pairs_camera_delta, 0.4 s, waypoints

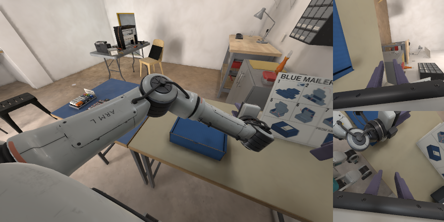R 387 95 268, -9 64 77, 94 -21 28, 40. L 340 -11 541, 34 -34 88, 12 -91 -40, 30. Base. Camera 473, 0 -74 -67

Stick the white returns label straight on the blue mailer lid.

R: position x=+0 y=+0 z=+0 | L: position x=+0 y=+0 z=+0 rotation rx=-0.1 ry=+0.0 rz=+0.0 | base forward=+1 left=+0 turn_left=-0.6
